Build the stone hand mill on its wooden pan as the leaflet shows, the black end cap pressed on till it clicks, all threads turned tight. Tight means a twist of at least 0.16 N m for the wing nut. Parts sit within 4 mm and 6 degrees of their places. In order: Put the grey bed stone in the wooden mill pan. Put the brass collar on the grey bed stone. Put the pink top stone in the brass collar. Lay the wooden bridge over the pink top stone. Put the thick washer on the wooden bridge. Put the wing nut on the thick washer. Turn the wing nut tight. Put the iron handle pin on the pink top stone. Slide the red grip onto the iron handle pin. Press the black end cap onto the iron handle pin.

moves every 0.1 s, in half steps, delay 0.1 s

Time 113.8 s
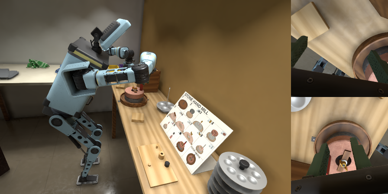C527 R515615530500600500433500426039e501570458 L470632612500600500574500433110e414586664

R527520379
R529524378
R529522380
R527524379
R529524382e459520407
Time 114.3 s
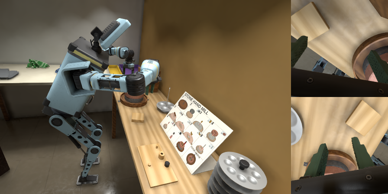C527 R522621497500600500433500426044e496575429 L470632612500600500574500433110e414585664

R529524382e455516415
R529524382e453514423
R529524382
R529528380
R529526380
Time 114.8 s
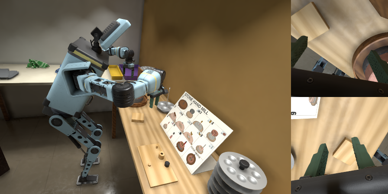C527 R529628465500600500433500426044e483580406 L470631612500600500574500433110e414585664

R529526382500500500500
R529526384
R529528382
R529528382e469506474
R529528382e471502478
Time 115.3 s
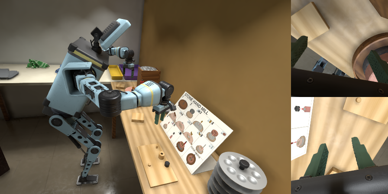C527 R537635432500600500433500426044e471585394 L470632612500600500574500433110e414586664

R529526382
R529526382
R529528384
R529530386
R526526399
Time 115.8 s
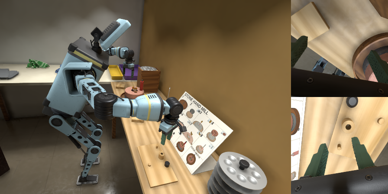C527 R544643400500600500433500426044e467587390 L470631612500600500574500433110e414586664

R521518425
R513510455
R505504480
hold
R502500502
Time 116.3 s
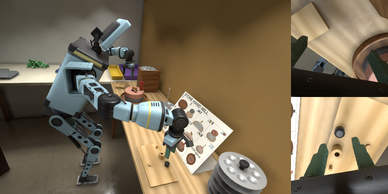C527 R547646385500600500433500426044e470589393 L470631612500600500574500433110e414586664

hold
R500506500
R500522500
R500540502
R498558502
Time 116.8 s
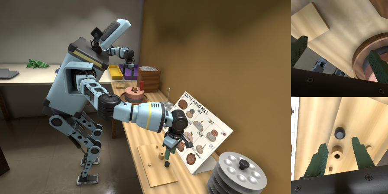C527 R547650385500600500433500426044e470590393 L470631612500600500574500433110e414586664

R498564502
R498560500
R500548500
R500532500e504504504
R500520500
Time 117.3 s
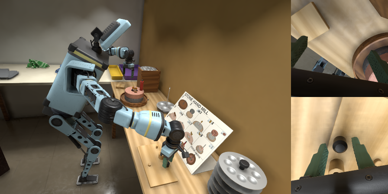C527 R547664385500600499433500426044e471595394 L470632612500600500574500433110e414586664

hold
hold
R500500502502500500460
R500500502502500500460
R500500500500500500460
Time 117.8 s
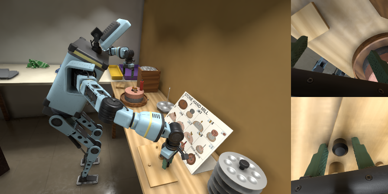C527 R547666386500600500433500426037e472595394 L470631612500600500574500433110e414586664

R500500500500500500470
hold
hold
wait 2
R500478502
R498452508
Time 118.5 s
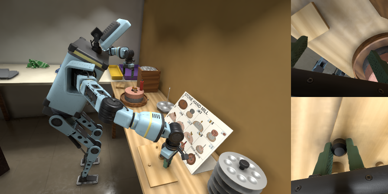C527 R547666386500600500433500426025e472595394 L470632612500600500574500433110e414586664

R494426526
R489410545
R484412571
R479424589
R476436601
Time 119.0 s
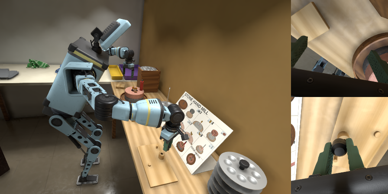C527 R544645398501600500433501426025e467589391 L470631612500600500574500433110e414586664

R476444607500500502500e506480504
R475454611e513482511
R475460615e519484515
R473466617e525486520
R473468617e529486524
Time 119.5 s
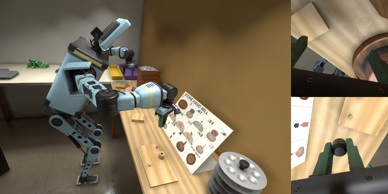C527 R538632428500600500433500426025e469584392 L470631612500600500574500433110e414585664

R473470617500500500500e534486530
R473472617e538484536
R473474619e544482543
R473476619
R473480617
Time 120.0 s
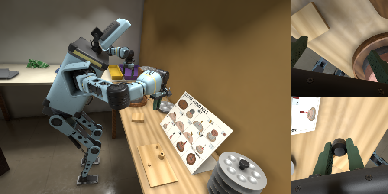C527 R531624459500600499433500426025e479580401 L470632612500600500574500433110e414585664

R475478617
R473482619
R473482619e543476581
R473484619
R473486619
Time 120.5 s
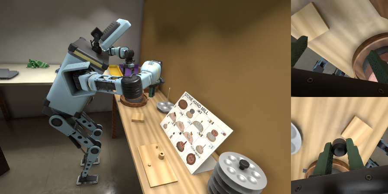C527 R524618492500600499433500426025e492575420 L470631612500600500574500433110e414586664

R473488619
R475486619
R475488619e518482605
R473488621e510480609
R473488621e503486612
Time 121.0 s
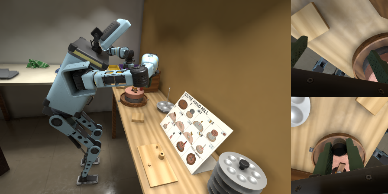C527 R517615524500600499433500426025e500571447 L470631612500600500574500433110e414586664

R473492619e495488614
R475492617
R477496609
R481494585
R489496555
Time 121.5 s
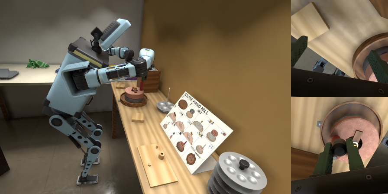C527 R511613555500600499433499426025e498568477 L470632612500600500574500433110e414585664

R496496526
R500498508
hold
hold
R496506504
R489512509
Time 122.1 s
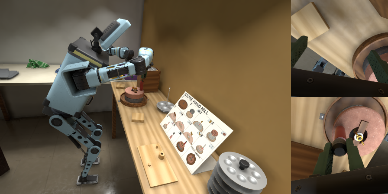C527 R510612560500600500433500426025e496567485 L470631612500600500574500433110e414585664

R487516513
R489516513
R494518508
R498518502
R500520498
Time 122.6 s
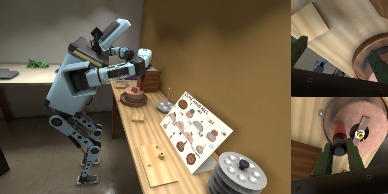C527 R507616563500600500433500426025e495569487 L470632612500600500574500433110e414585664

R500518500
R500520500
R500518500
R500520500500500502500
R500526500
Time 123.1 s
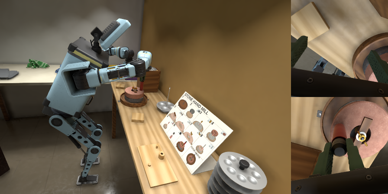C527 R507620563501600500433501426025e496571487 L470631612500600500574500433110e414585664

R500528500
hold
hold
R500514500
R500504500500500502511
R500502500
